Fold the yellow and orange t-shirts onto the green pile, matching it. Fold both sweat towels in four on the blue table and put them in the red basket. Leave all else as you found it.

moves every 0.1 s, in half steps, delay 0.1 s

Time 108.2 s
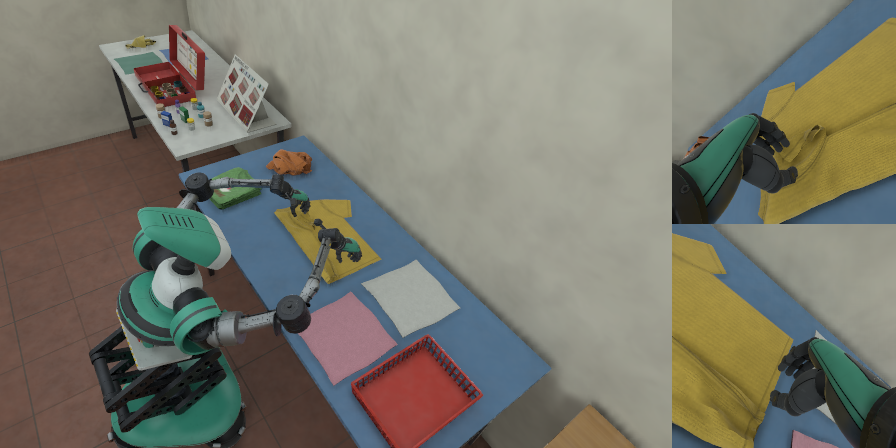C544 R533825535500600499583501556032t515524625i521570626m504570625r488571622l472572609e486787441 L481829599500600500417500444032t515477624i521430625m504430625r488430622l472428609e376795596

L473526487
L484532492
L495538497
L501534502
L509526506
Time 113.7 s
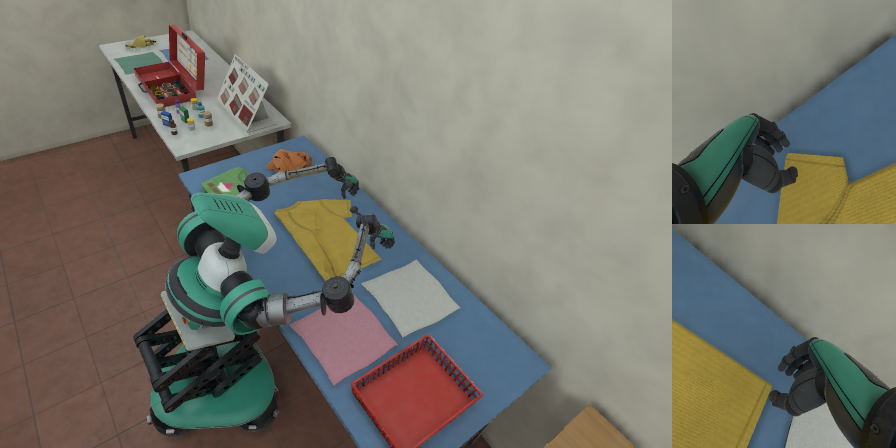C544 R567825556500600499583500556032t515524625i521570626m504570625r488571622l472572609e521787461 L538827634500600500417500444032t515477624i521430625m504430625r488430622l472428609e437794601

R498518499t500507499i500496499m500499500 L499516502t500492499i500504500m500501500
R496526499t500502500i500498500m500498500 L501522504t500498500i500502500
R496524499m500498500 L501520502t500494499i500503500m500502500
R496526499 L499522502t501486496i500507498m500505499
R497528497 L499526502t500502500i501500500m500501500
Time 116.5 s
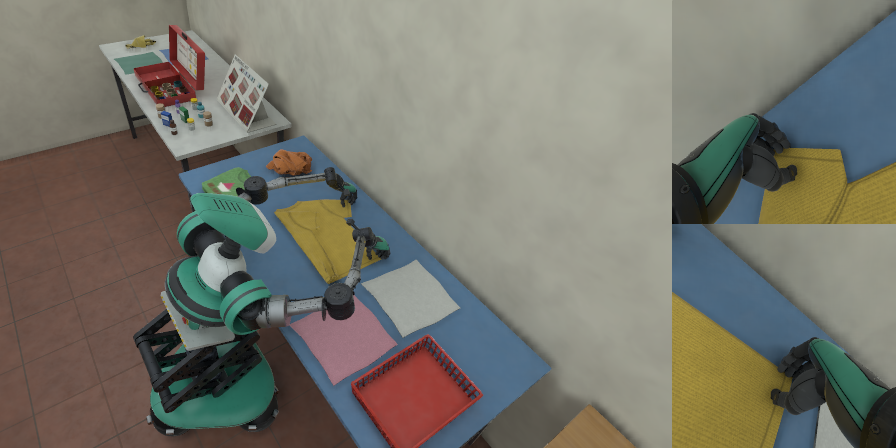C544 R566842555500600500583500556027t516526625i521567626m504568625r488569622l472571609e523794459 L538842636500600500417500444027t515474624i521432625m504432625r488431622l472429609e435802604

R500506500500502500500 L500506500
Rt499499500 L500508500
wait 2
Ri500501499
R500506500
Lt500501500
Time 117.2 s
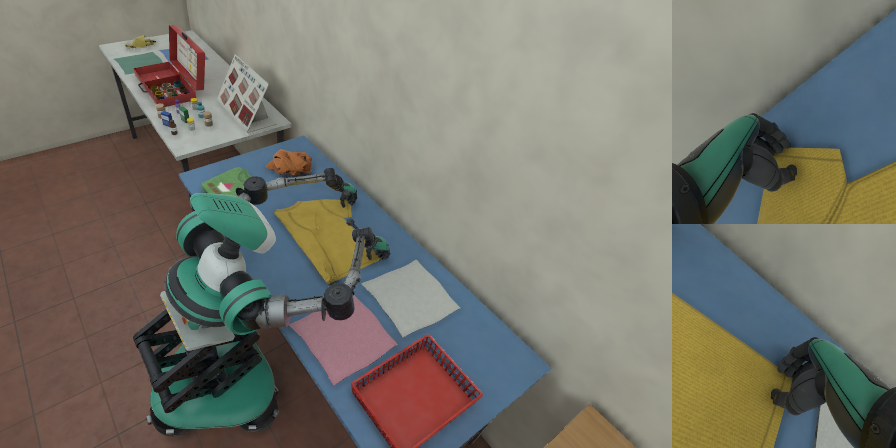C544 R566842555500600500583500556027t515526624i521568625m504568625r488569622l472571609e523794459 L538843636501600500417501444026t515474624i521432625m504433625r488431622l472429609e435802604

hold
Ri500500501 Lm499499500
R499506498t500504500i500497501m500495500r500495500l500495500 Lt500496500i500504500m500504500r500506500l500505500
R497506497 L497506497
R495506495t500504500i500494500m500495500r500494500l500495500 L495506497t500496500i500505500r500506500l500505500
R495506495t500504500i500494500m500495500r500494500l500494500 L493506496t500496500i500505500m500504500r500506500l500505500
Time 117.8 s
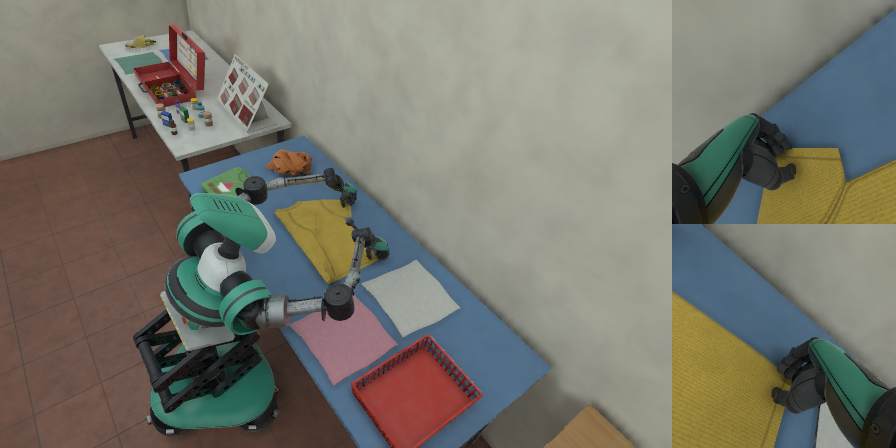C544 R565842555500600500583500556019t515530624i521565626m504563625r488564622l472566609e523794458 L538843635501600500417500444019t515470624i521437625m504437625r488437622l472434609e434802605

R495506495t500504500i500494500m500495500r500494500l500494500 L493506496t500497500i500505500r500506500
R493506496t500503500i500494500m500495500r500494500l500494500 L493508496t500497500i500505500m500504501r500506500l500504500
R493508496t500504500i500494499m500495500r500494500l500494500 L493506496t500497501i500505500m500503501r500506500l500505500
R493506494i500493499m500495500r500494500l500494500 L493508496i500505500m500504501r500506500
R495506495t500503501i500494500m500495500r500494500l501494500 L495508497t500497501i500505500m500504501r500506499l500505500
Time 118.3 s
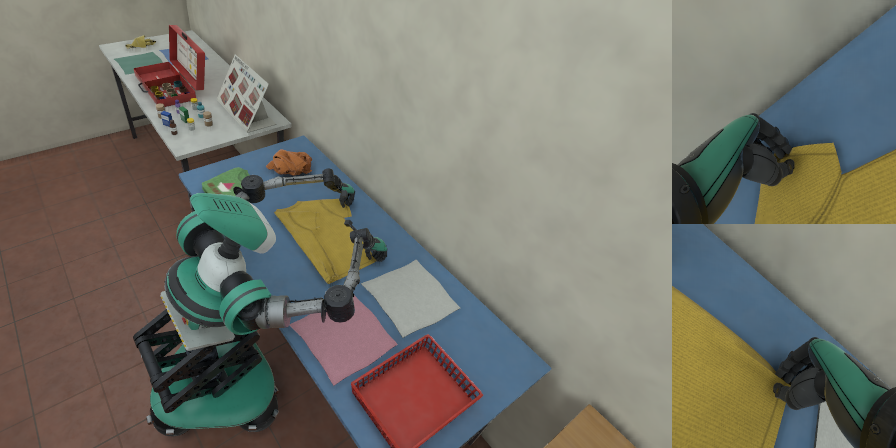C544 R563842554500600500583500556003t515537624i521555625m504555625r488554622l472556610e523794457 L536843634501600500417501444005t515464624i521444626m504443625r488447622l472442609e432802606

R497506497500500500500t500502500m500495500r500494500l501494500 Lt500496500i500506500m500504500r500506499l500505500
R500508500t500503500i500494499m500495500r500495499l500495500 Lt500496500i500506499m500505500l500505500
R500508500t500505500i500493498m500495500 Lt501495500i500507498m500505500l501505500
Rm500495500 L499508502t501494500m500504500l501505500
Rt501516494i499490496m501495497 Lt501498499i500503499m500505500
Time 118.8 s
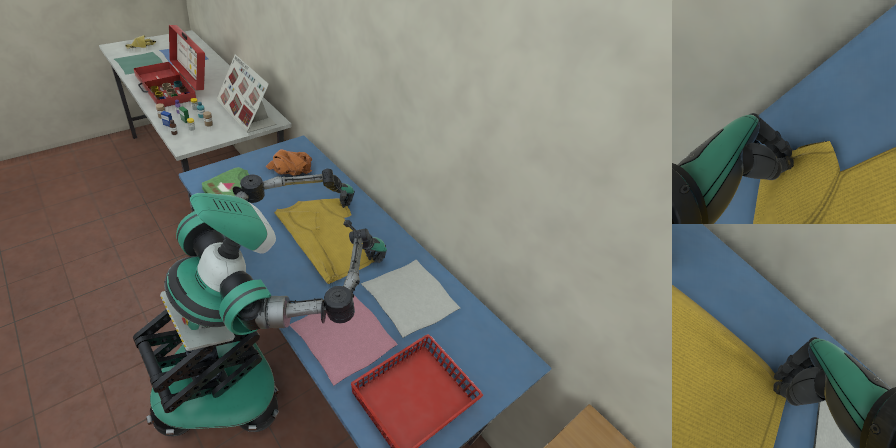C544 R563842554501600501583499556000t515538625i522552626m504550627r487547621l472549610e523794456 L536842634501600500417501444000t514461626i522448626m504449626r488453621l473450609e431802607

Rt503531486i498481492m501490495 Lt502483493i499510496m500504497
Rt506542476i497474487m501487492 Lt504468484i498518492m501508495
Lt506457476i497524488m501510494
hold
Lt507460477
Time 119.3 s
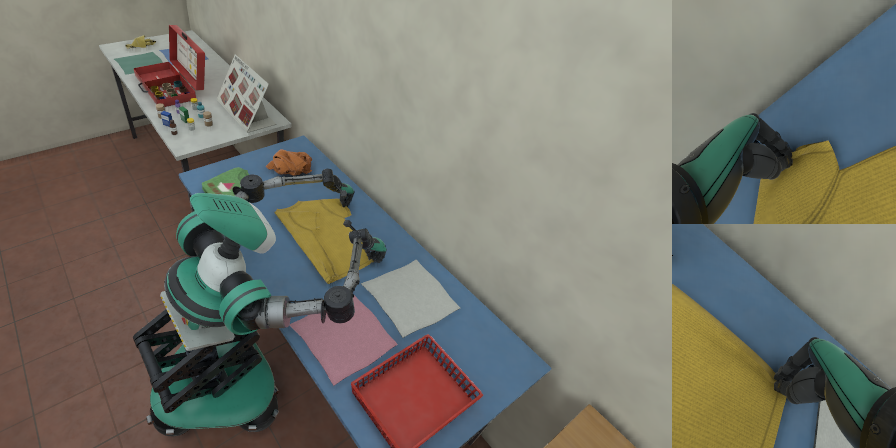C544 R563842554500600501583499556000t515539625i521551626m506549626r487547621l472549610e523794456 L536843634501600500417500444000t513452622i521452625m504450625r488453621l473451609e431802607

hold
R500506500 L498500499
R501500498 L496486499
R499494498m499487493 L494470498
R497488497 L491460496
R495484497i497475487 L488458491t507468480
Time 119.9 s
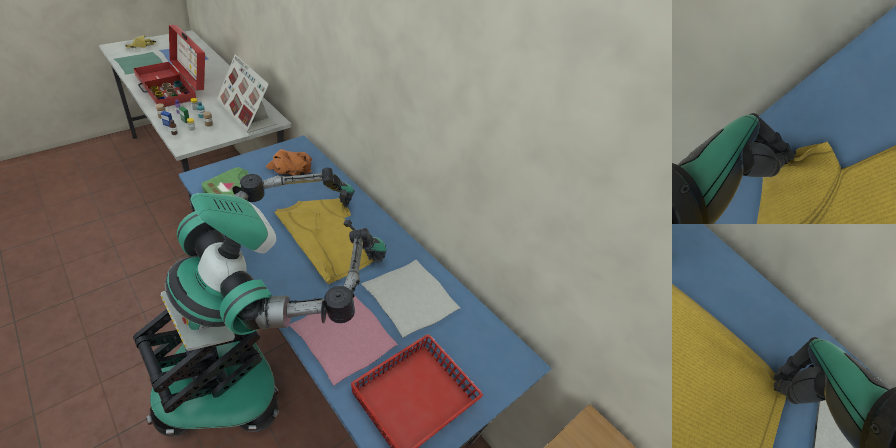C544 R563841553500600500583500556000t515540625i521551626m504549626r487547621l472549610e523793456 L535838633500600500417500444000t513452622i521453625m504450625r488453621l473451609e430800607

R495482495498500499500 L486460490499498502500
R495482495 L483458487
R493482494 L477458486
R489484493 L472458482
R486484492 L468458479
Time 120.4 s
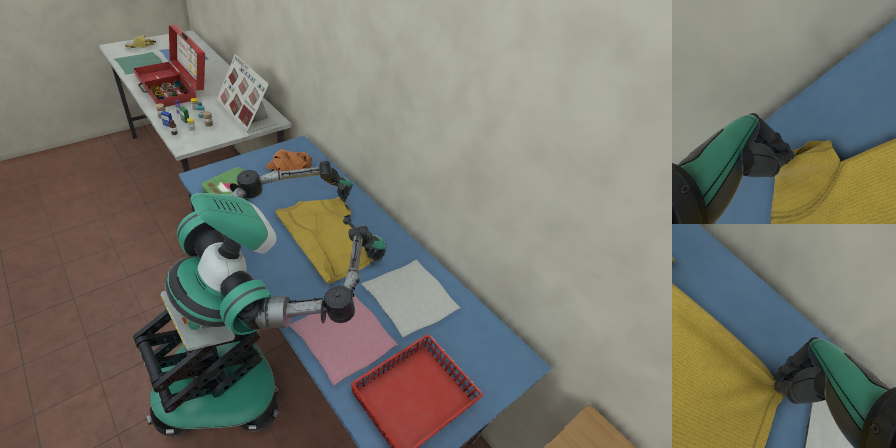C544 R561837552500600499583500556000t515540625i522551626m504549626r487547621l472549610e522792455 L530829630500600500417500444000t513452622i521453625m504450625r488453621l473451609e426796609

R484486490 L465464476e465478514
R486488490 L465470476
R486490490 L463478474
R486492490 L465482476
R484494490 L465484476
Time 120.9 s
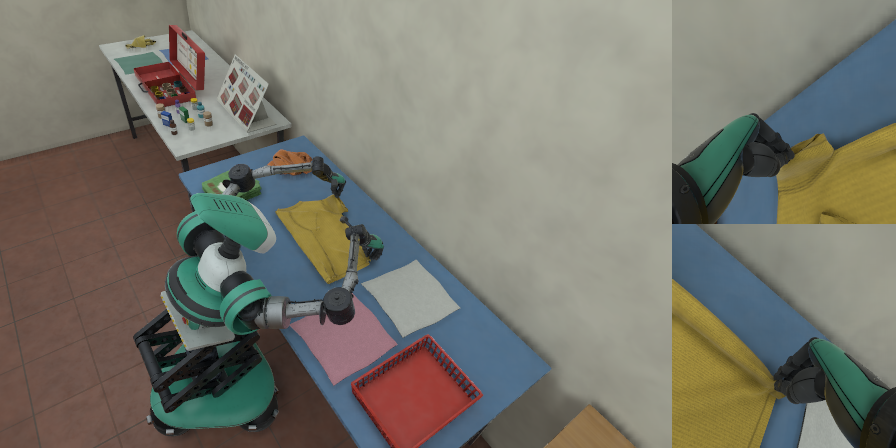C544 R558834550500600499583500556000t515540625i522551626m504549626r487547621l472549610e522790452 L522821624500600500417500444000t513452622i521453625m504450625r488453621l473451609e417792613

R486496490499500502500 L465486476
R486498490 L465490476
R486498490 L467494477
R487498493 L474498483
L484498490
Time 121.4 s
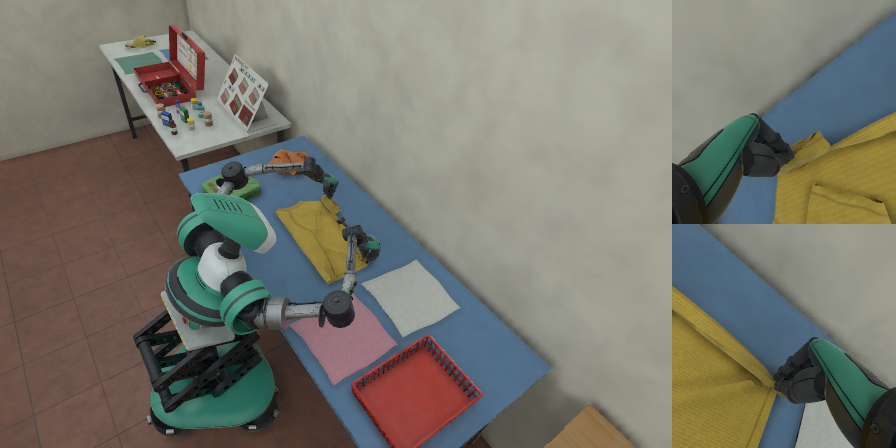C544 R554833547500600499583501556000t515540625i522551626m504549626r487547621l472549610e522790449 L512818618500600500417500444000t513452622i521453625m504450625r488453621l473451609e410792616

hold
hold
hold
hold
L500500500
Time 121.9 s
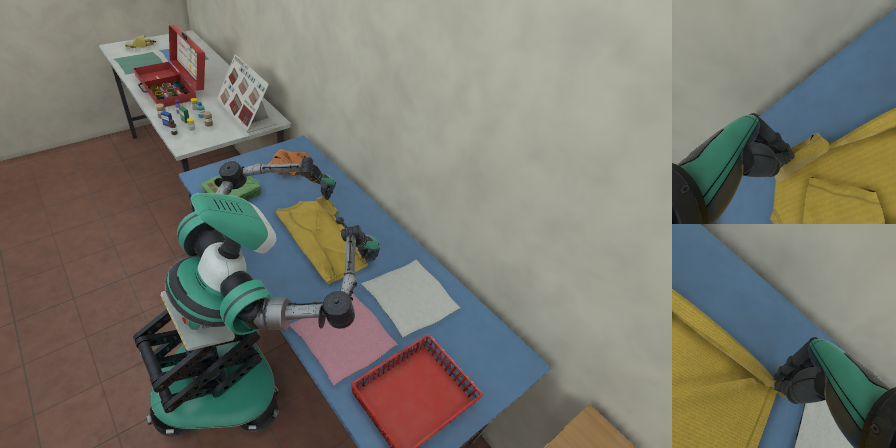C544 R554833547499600499583501556000t515540625i522551626m504549626r487547621l472549610e522790449 L512818618499600500417499444000t513452622i521453625m504450625r488453621l473451609e409792616

hold
L502502501
hold
L500500500
hold
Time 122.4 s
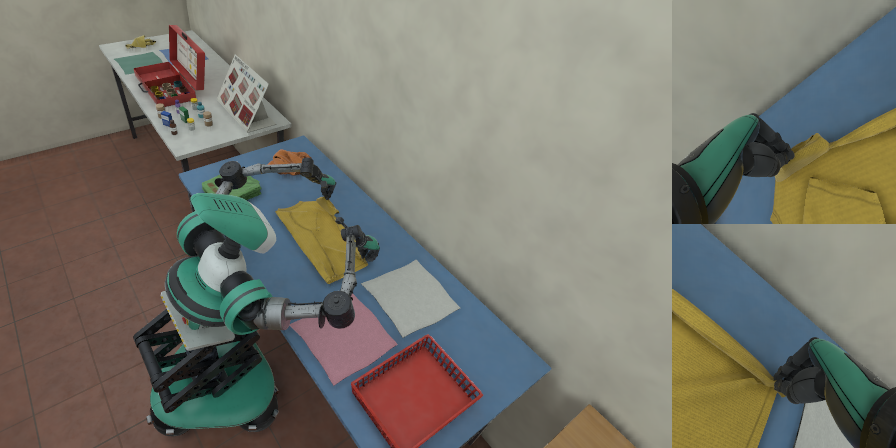C544 R554833547499600499583501556000t515540625i522551626m504549626r487547621l472549610e522790449 L512818618499600500417499444000t513452622i521453625m504450625r488453621l473451609e410792616

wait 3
R495500497e498494493 L487500493
R489500493 L475502483
R486500490 L468502479
R486502490 L468504479
R486504490 L468508479
R486504490 L467512477e469500506
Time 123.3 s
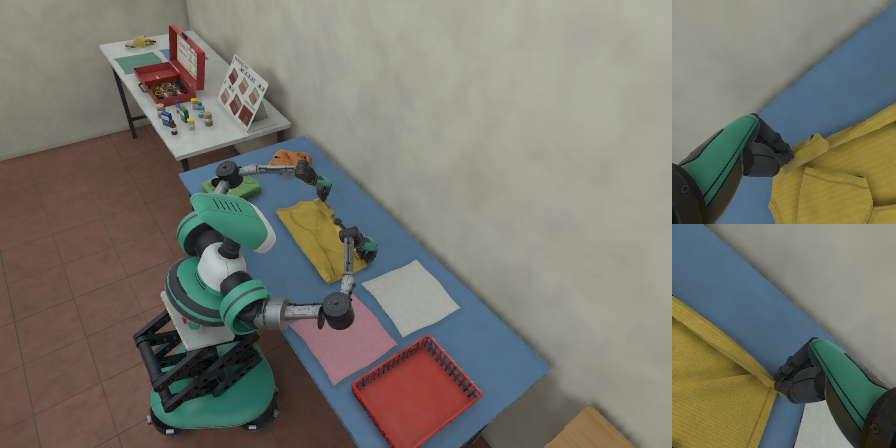C544 R551834545500600499583501556000t515540625i522551626m504549626r487547621l472549610e521790446 L506819614500600500417500444000t513452622i521453625m504450625r488453621l473451609e404793617

R484502490 L465512476
R484502490 L465512476
R484506490 L467520477
R484508490 L466526479
R484508490 L466528479
